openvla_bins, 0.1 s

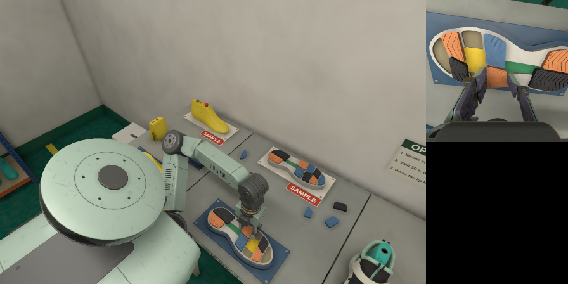R 126 314 924, 3 73 69, -82 -38 44, 43. Base. Camera 916, -3 -73 -69

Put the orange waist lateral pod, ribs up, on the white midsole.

128 124 125 128 128 128 108 128 128 128
